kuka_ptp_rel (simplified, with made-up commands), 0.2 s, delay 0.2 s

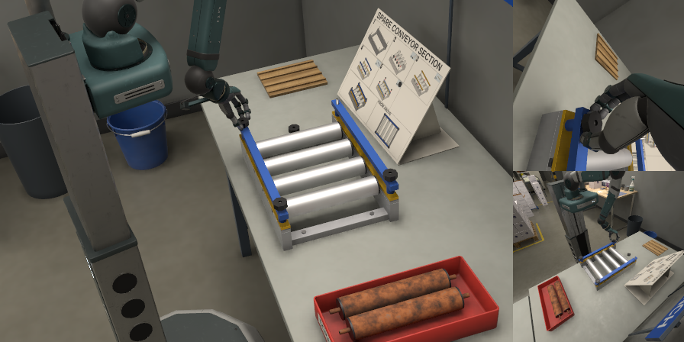R joints -26 75 131 -67 -30, 370 146 136, 25 -21 -94, 65 76 0, 33, tips 15 23 124, 24 71 125, 6 71 125. Torso joints 936. Base. Camera -207 -1425 1220, 28 75 -60, 89 -44 -12

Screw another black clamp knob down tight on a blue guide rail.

PTP_REL {A1 0.04, A2 0.01, A3 0.06, A4 -0.09, A5 -0.02}
GRIP(14.1)
SET_thumb({thumb_x 1.4, thumb_y 17.2, thumb_z -4.5})
SET_index({index_x -0.7, index_y 3.4, index_z -1.4})
SET_middle({middle_x -0.4, middle_y 3.0, middle_z -1.8})
